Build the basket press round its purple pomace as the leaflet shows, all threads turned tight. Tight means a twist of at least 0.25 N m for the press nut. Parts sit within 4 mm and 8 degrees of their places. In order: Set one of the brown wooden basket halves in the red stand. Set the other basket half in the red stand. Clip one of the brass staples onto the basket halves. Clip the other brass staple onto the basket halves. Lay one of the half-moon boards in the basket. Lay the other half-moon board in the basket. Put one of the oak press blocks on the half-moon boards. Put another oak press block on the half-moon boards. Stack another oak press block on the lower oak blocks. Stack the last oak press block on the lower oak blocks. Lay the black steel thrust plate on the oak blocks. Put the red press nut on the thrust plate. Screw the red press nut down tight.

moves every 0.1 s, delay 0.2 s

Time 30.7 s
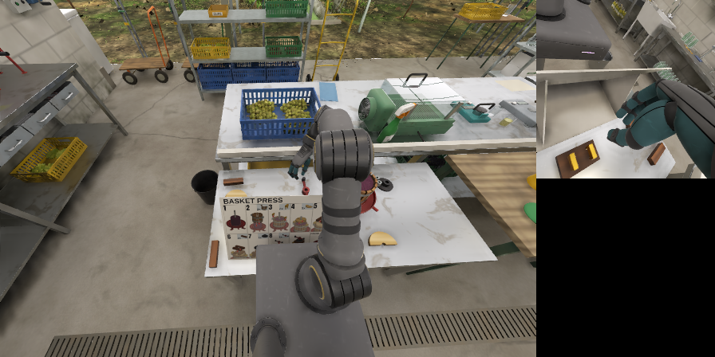C555 R533638351508599488419500442018t513524605i517555606m504555605e535561304

R485533504499462498500e478522516
R485541504499462498500e476525515
R485549504500464498500e475528515
R487559504500469498500e477532516
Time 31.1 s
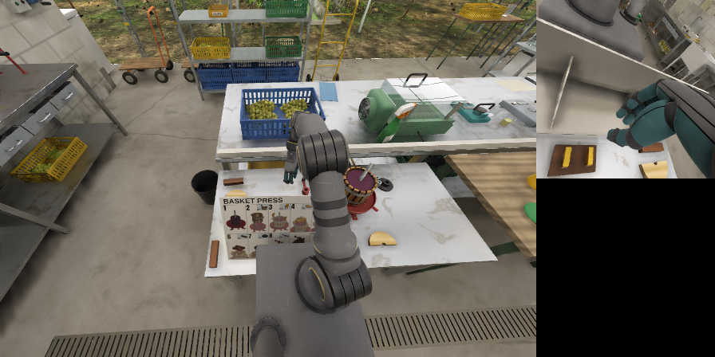C555 R528647352515598492453500412018t513524605i517555606m504555605e529568311

R490564503500475499500e480535516
R494560502500483499500e487534516
R498549501e498527514
R500529500501497500500e503515509
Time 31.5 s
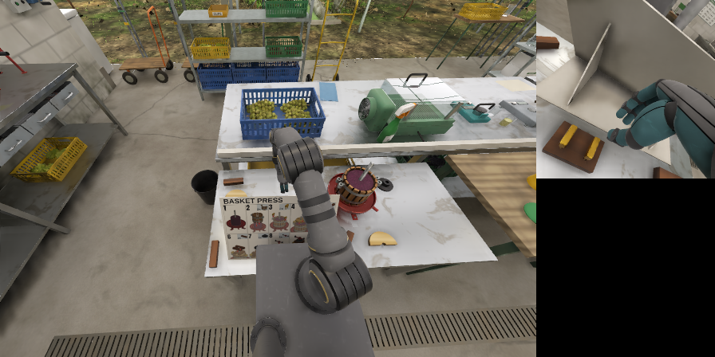C555 R523667354520598498490500400018t513524605i517555606m504555605e521579316

R501513500
hold
hold
hold
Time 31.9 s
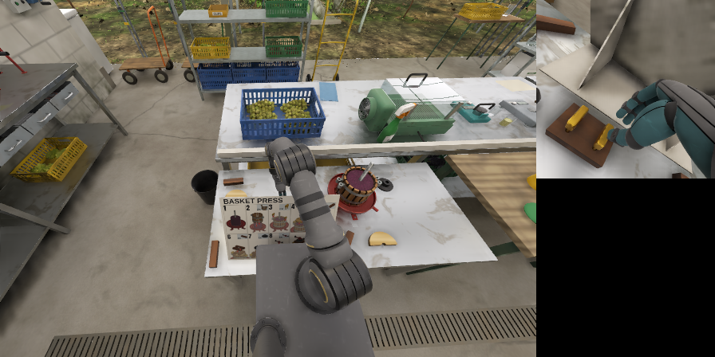C555 R522680354520598500498500400018t513524605i517555606m504555605e520586320

Rt499499500i500502501
Rt499492501i499510502m500493495
Rt499480501i498522501m501484481
Rt500471499i496529498m501483467
Rt500473497i496524496m502490469
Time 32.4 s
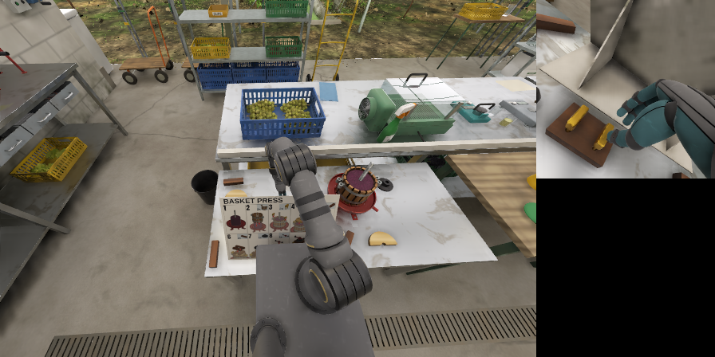C555 R523680354520598500498500400023t512520606i517561607m503550602e521586320

Rt501482497m501497478
hold
Rm500499495
Ri500501500m500500497
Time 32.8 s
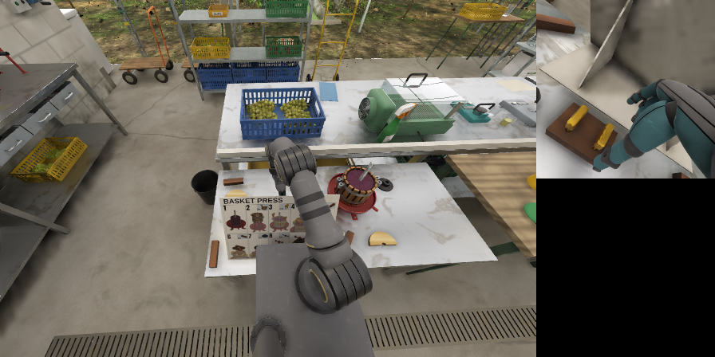C555 R523680354520598500498500400058t513491604i513588604m505536567e521586320

R500503500t500507501i500491501
R500514500500499500500t500512501i500485502
R500526500t499513501i500484501
R501531500t499512500i500494500
R501527500t500505500i500496500
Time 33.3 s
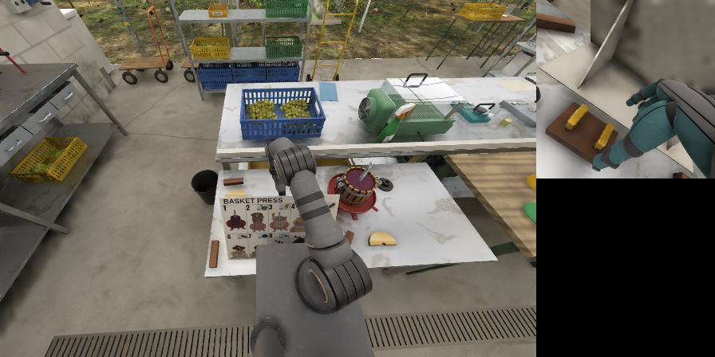C555 R522681354520598500498500400050t513495604i513580605m505536563e520587321

R501516500i500498500
R500507500t500506500i500492500m500500499
Rt500502500i500499500
Rt500506500i500495500
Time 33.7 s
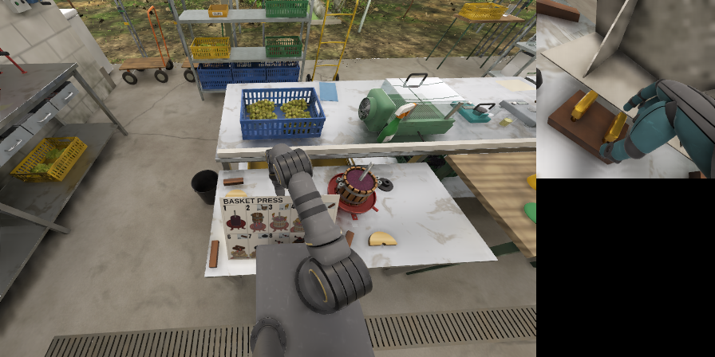C555 R523690354520598500499500400037t513505604i513572605m505536563e520593323

Rt500499500i500503500
Rt500502500i500497500
Rt500504500i500495500m500500501
Ri500495500
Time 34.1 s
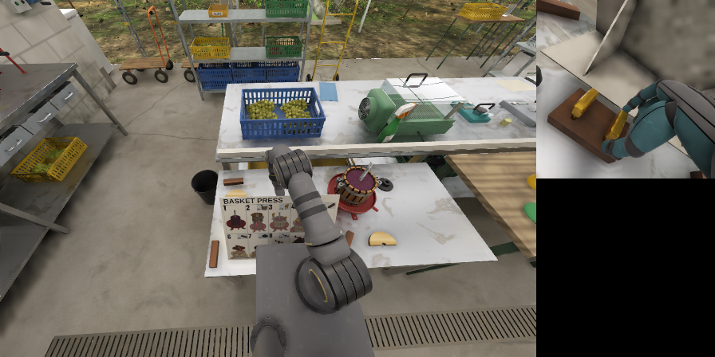C555 R522691354520598500499500400031t513509605i513569605m505536562e520594323

Rt500505500i500495500
Rt500504500i500495500
Rt500504500i500495500
Rt500504500i500500499
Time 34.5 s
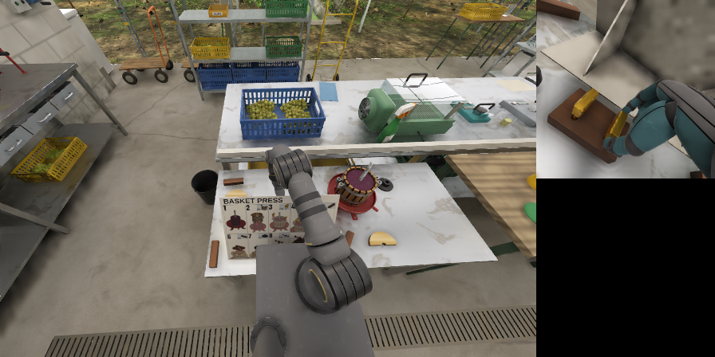C555 R522691354520598500499500400024t513514605i513563605m505536563e520594323

Rt500509499i501490498m500500499
R501500500t502524493i503475492m500500498
Rt504537485i506463483m500500497
R501497500t504539483i506462482m500500497
R501485500t504539483i507461481m500500497
